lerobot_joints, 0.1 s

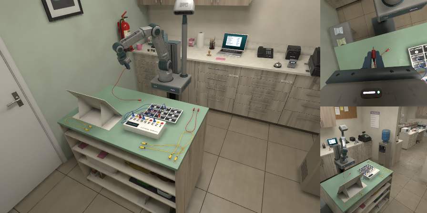R joints 0 15 -27 94 -5 93 -18, 410 -183 324, -40 -2 -92, 14 99 -9, 11. Torso joints 569. Base. Camera 1626 830 996, -70 -41 -58, -47 88 -6
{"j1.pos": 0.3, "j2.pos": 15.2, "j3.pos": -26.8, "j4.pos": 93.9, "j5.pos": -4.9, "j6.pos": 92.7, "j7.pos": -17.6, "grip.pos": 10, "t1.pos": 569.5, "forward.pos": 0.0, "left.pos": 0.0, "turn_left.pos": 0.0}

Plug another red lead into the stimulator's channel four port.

{"j1.pos": -4.1, "j2.pos": 10.5, "j3.pos": -24.5, "j4.pos": 94.0, "j5.pos": -15.0, "j6.pos": 92.5, "j7.pos": -21.6, "grip.pos": 0, "t1.pos": 569.5, "forward.pos": 0.1, "left.pos": 0.0, "turn_left.pos": 0.0}
